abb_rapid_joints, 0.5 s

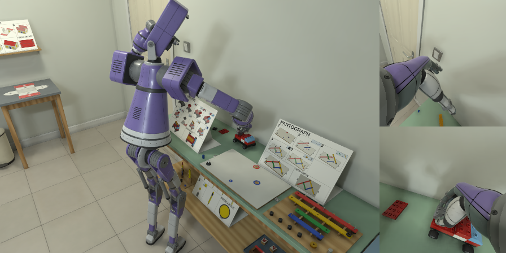R joints 49 61 -73 86 -156 24 -88, 486 -317 59, 14 36 -92, 93 -38 0, 26, tips 15 22 125, 23 63 125, 6 63 123, -10 43 56. L joints 79 47 -20 110 57 -95 89, 530 227 582, 41 -64 -65, -81 -58 6, 96, tips 15 12 123, 21 -106 124, 4 -106 125, -13 -107 122. Torso joints 520. Base. Camera -1012 -928 981, 72 50 -48, 56 -83 -1
T_ROB_R: MoveAbsJ [48.8,60.8,-73.2,86.2,-156.1,24.4,-88.5], vmax, fine, tool0;
T_ROB_R: g_MoveTo 26.1;
T_ROB_R: Set_thumb [15.3,22.0,124.6];
T_ROB_R: Set_index [23.5,63.3,124.8];
T_ROB_R: Set_middle [6.2,62.9,123.1];
T_ROB_R: Set_ring [-9.9,42.9,55.8];
T_ROB_L: MoveAbsJ [79.0,47.4,-20.5,110.0,56.9,-94.6,89.0], vmax, fine, tool0;
T_ROB_L: g_MoveTo 96.0;
T_ROB_L: Set_thumb [15.0,12.0,123.1];
T_ROB_L: Set_index [21.1,-105.6,124.2];
T_ROB_L: Set_middle [4.0,-106.2,125.3];
T_ROB_L: Set_ring [-12.6,-106.9,121.5];
Set_torso [519.6];
Set_base [0.0,0.0,0.0];

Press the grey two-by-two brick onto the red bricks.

T_ROB_R: MoveAbsJ [46.9,60.3,-71.0,86.8,-158.5,26.5,-85.5], vmax, fine, tool0;
T_ROB_R: g_MoveTo 11.3;
T_ROB_R: Set_thumb [16.1,50.1,116.5];
T_ROB_R: Set_index [22.3,53.2,122.0];
T_ROB_R: Set_middle [5.8,55.4,120.7];
T_ROB_R: Set_ring [-9.8,42.1,56.4];
T_ROB_L: MoveAbsJ [79.2,47.3,-20.6,109.8,56.8,-94.6,89.0], vmax, fine, tool0;
Set_base [0.1,0.2,0.0];
